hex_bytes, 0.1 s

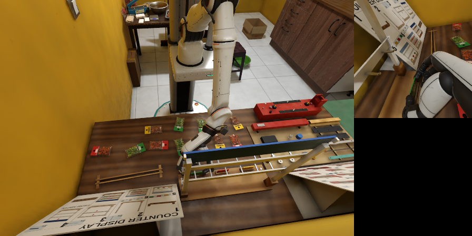R 91 700 220, 15 68 -71, -99 13 -8, 28, tips 23 32 156, 23 100 156, 9 62 97, -14 58 86, -31 57 78. Base. Camera 743, 1 79 61, 100 -1 0

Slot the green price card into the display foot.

7F57FB8097B783A7A5D08800800800800800800800800800800800800800800800800800800
